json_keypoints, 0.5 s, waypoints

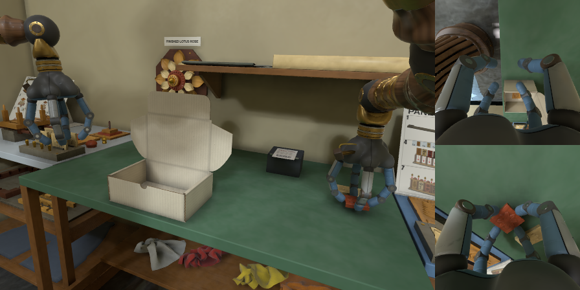R 761 -490 31, 1 0 -100, 99 10 1, 55, tips 0 -38 177, 37 -1 177, 0 36 176, -37 -1 176. L 492 300 156, 0 -14 -99, 70 71 -10, 68, tips 0 44 179, 43 0 179, 0 -44 179, -43 0 178. Base. Camera -14 -394 360, 89 38 -27, 40 -91 4
{"right": {"points": [759.7, -490.1, 151.2, 723.9, -493.7, 30.8, 798.1, -486.1, 31.6], "thumb": [0.0, -38.1, 176.6], "index": [36.8, -0.6, 176.7], "middle": [0.2, 36.2, 176.3], "ring": [-36.8, -0.6, 176.2]}, "left": {"points": [492.0, 317.1, 274.4, 522.6, 331.6, 151.1, 461.1, 268.7, 160.1], "thumb": [0.0, 43.7, 178.8], "index": [43.4, 0.2, 179.3], "middle": [0.0, -44.3, 179.1], "ring": [-43.4, 0.3, 178.4]}, "base": [0.0, 0.0, 0.000]}

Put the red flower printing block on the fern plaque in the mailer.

{"right": {"points": [629.2, -375.3, 207.8, 604.7, -388.5, 87.3, 657.2, -359.4, 88.4], "thumb": [0.0, -36.9, 175.8], "index": [31.0, -0.4, 175.0], "middle": [0.2, 31.5, 174.9], "ring": [-32.5, -0.2, 174.8]}, "left": {"points": [491.0, 317.2, 274.9, 521.6, 331.6, 151.6, 460.2, 268.7, 160.7], "index": [43.9, 0.2, 179.5], "middle": [0.0, -44.2, 179.2], "ring": [-43.0, 0.0, 178.3]}}
